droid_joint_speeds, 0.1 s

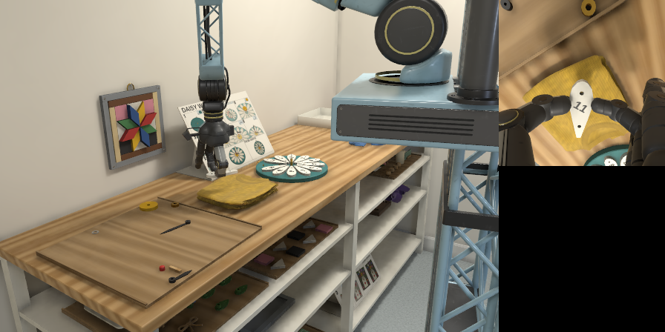R joints 2 57 -22 109 52 23 -18, 638 -205 101, 3 -2 -100, 70 -71 3, 27, tips 0 -27 158, 30 103 174, 0 23 161, -30 103 174. Torso joints 745. Base. Camera 4 1023 583, 37 -87 -32, -93 -38 -3

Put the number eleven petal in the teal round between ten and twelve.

[0.32, 0.10, -0.17, -0.19, 0.00, 0.16, 0.21, 0.92, 0.000, 0.000, 0.000, 0.000, 0.000, 0.000, 0.000, 0.000, 0.000, 0.000, 0.000, 0.000, 0.000, 0.000, 0.000, 0.00]
